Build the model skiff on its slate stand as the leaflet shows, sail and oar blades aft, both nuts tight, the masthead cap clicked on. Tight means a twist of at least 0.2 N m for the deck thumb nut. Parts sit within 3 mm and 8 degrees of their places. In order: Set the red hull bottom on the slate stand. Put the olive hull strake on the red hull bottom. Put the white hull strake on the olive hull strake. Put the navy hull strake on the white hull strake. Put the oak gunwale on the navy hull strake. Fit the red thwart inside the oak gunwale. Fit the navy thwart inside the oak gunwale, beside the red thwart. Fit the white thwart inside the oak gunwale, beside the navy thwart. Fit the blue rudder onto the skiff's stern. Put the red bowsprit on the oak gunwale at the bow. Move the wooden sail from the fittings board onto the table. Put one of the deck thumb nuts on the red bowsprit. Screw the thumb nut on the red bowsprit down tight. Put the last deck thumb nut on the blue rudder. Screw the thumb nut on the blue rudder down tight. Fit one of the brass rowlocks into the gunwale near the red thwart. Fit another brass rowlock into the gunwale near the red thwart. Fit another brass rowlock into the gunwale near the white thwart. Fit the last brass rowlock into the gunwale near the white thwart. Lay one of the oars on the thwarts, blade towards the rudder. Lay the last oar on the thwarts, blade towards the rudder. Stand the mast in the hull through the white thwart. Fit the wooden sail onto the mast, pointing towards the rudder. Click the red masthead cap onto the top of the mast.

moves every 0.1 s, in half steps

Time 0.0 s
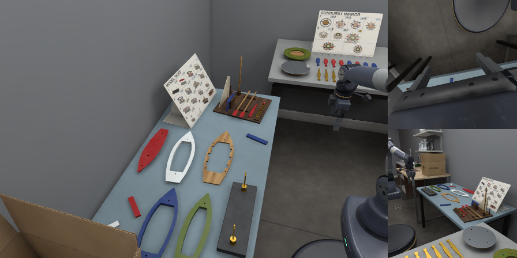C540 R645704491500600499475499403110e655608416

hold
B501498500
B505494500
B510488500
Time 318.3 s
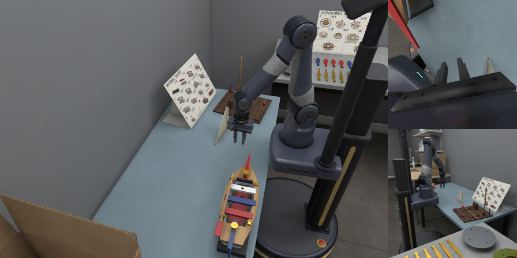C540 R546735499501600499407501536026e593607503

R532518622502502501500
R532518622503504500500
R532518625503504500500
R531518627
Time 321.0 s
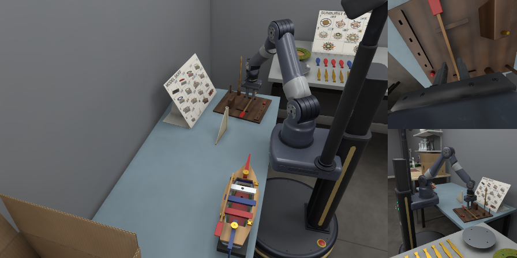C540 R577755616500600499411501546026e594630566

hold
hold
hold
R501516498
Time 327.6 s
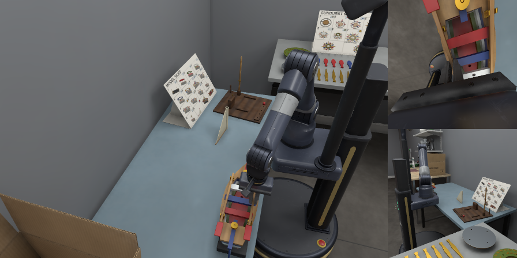C540 R547730408501600501404501529007e585620464

R502500501
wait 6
R500504503
R500508503499500502500
R500510503
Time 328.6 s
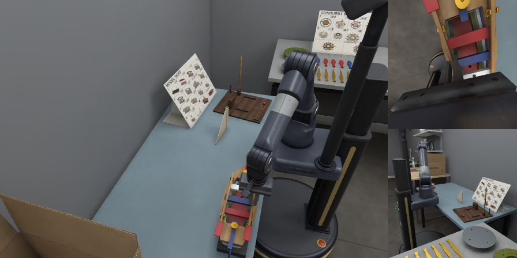C540 R547731408500600500404500529007e585620463

R502508501
R502510501
R502510501
R500508503
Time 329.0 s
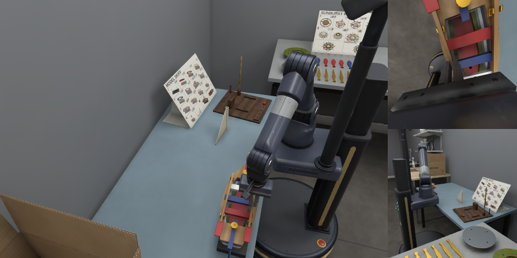C540 R547733408500600500404500529007e584621462

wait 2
R502498501
hold
R502504501
R500508500
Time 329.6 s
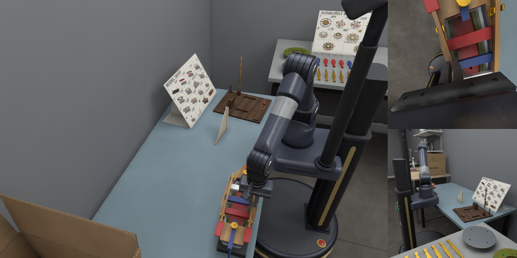C540 R547734408500600500404500529007e584621462

R500506500501498498500
hold
R500500503500500500500
hold
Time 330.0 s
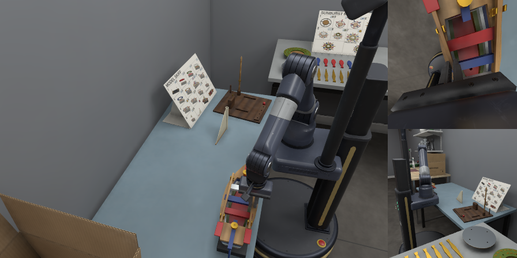C540 R547735408501600500404500529007e584622462

R500498503500500500521
hold
hold
R502500501
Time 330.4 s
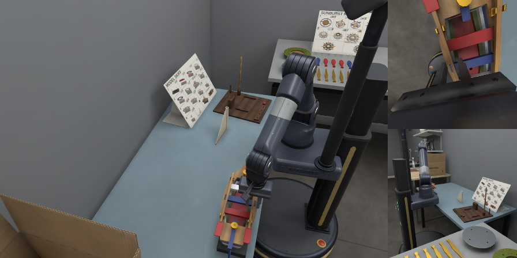C540 R547735408501600501404500528028e584622462

hold
hold
hold
R502478507
R501458520
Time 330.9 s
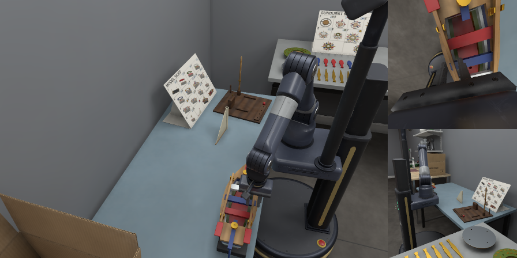C540 R547732409501600501404500528028e584621462

R503454555
R507460590
R509466616
R509474627502498501500
